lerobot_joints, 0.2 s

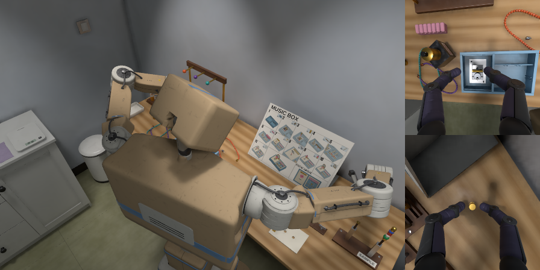R joints 84 57 -112 57 -45 21 155, 477 -517 30, 29 19 -94, 55 -84 0, 27, tips 0 -22 146, 0 22 146. L joints 114 38 -123 102 -60 -4 -135, 481 301 153, 32 1 -95, -27 -96 -11, 44, tips 0 30 146, 0 -30 146. Torso joints 517. Base. Camera -396 -305 1069, 63 37 -69, 47 -88 -4
{"right_j1.pos": 83.9, "right_j2.pos": 57.2, "right_j3.pos": -112.0, "right_j4.pos": 56.5, "right_j5.pos": -45.2, "right_j6.pos": 21.1, "right_j7.pos": 154.9, "right_grip.pos": 22, "right_thumb_x.pos": 0.0, "right_thumb_y.pos": -22.4, "right_thumb_z.pos": 146.2, "right_index_x.pos": 0.0, "right_index_y.pos": 21.6, "right_index_z.pos": 146.4, "left_j1.pos": 113.6, "left_j2.pos": 38.1, "left_j3.pos": -122.9, "left_j4.pos": 102.1, "left_j5.pos": -60.0, "left_j6.pos": -3.6, "left_j7.pos": -134.8, "left_grip.pos": 35, "left_thumb_x.pos": 0.0, "left_thumb_y.pos": 30.0, "left_thumb_z.pos": 145.7, "left_index_x.pos": 0.0, "left_index_y.pos": -30.3, "left_index_z.pos": 146.4, "t1.pos": 516.9, "forward.pos": 0.0, "left.pos": 0.0, "turn_left.pos": 0.0}

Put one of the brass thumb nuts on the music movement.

{"right_j1.pos": 83.9, "right_j2.pos": 57.3, "right_j3.pos": -112.0, "right_j4.pos": 56.6, "right_j5.pos": -45.2, "right_j6.pos": 21.1, "right_j7.pos": 154.9, "right_grip.pos": 15, "right_thumb_x.pos": 0.0, "right_thumb_y.pos": -17.4, "right_thumb_z.pos": 146.2, "right_index_x.pos": 0.0, "right_index_y.pos": 17.6, "right_index_z.pos": 146.4, "left_j1.pos": 113.6, "left_j2.pos": 38.1, "left_j3.pos": -122.9, "left_j4.pos": 102.2, "left_j5.pos": -60.0, "left_j6.pos": -3.6, "left_j7.pos": -134.8, "left_grip.pos": 34, "left_thumb_x.pos": 0.0, "left_thumb_y.pos": 30.1, "left_thumb_z.pos": 145.7, "left_index_x.pos": 0.0, "left_index_y.pos": -30.0, "left_index_z.pos": 146.3, "t1.pos": 516.9, "forward.pos": -0.1, "left.pos": -0.2, "turn_left.pos": 0.0}
